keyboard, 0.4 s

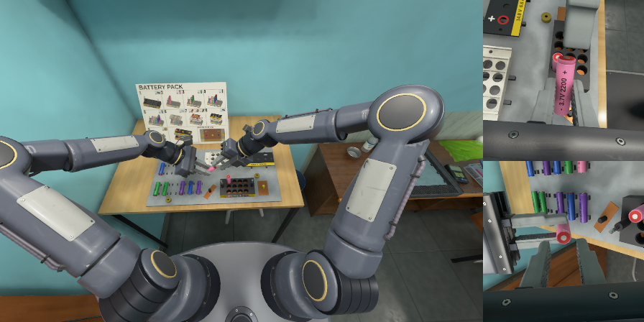R -82 555 383, -71 71 -2, 71 71 3, 29. L -131 595 386, 70 72 3, 5 -1 -100, 17. Base. Camera 742, 0 81 59, 100 0 0

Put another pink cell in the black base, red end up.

L> d1 r2 w1 i1 l1 x17
